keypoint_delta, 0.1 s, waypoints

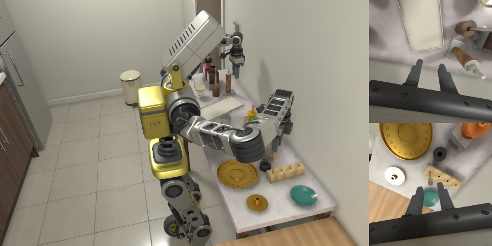R 296 739 858, 0 100 1, 55 -1 83, 30. L 234 752 1508, -1 100 -1, -19 1 98, 34. Base. Camera 923, -5 58 82, 100 8 0

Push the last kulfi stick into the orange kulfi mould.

R499526500 L500500500 B501500500
